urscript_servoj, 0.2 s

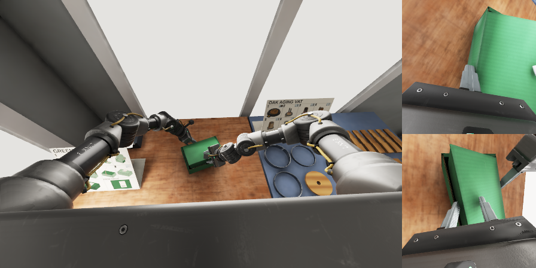R joints 61 26 -116 101 -16 -35 -155, 433 -55 114, 29 45 -84, 85 28 45, 46. L joints 63 4 -119 43 -25 23 -107, 564 18 69, -2 -53 -85, -93 -29 20, 0. Torso joints 947. Base. Camera 119 -4 850, 54 -3 -84, -5 -100 0
servoj([1.0581, 0.4541, -2.0280, 1.7695, -0.2718, -0.6034, -2.6970]) # right
rq_move(148) # right
servoj([1.0950, 0.0660, -2.0786, 0.7565, -0.4450, 0.4006, -1.8690]) # left
rq_move(255) # left
set_torso([0.947])
set_base([0.000, 0.000, 0.0000])

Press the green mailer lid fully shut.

servoj([1.1043, 0.4083, -1.9970, 1.7101, -0.4661, -0.4867, -2.5325]) # right
rq_move(151) # right
servoj([1.0938, 0.0637, -2.0786, 0.7521, -0.4450, 0.4069, -1.8688]) # left
rq_move(254) # left
set_base([0.000, 0.000, 0.0001])
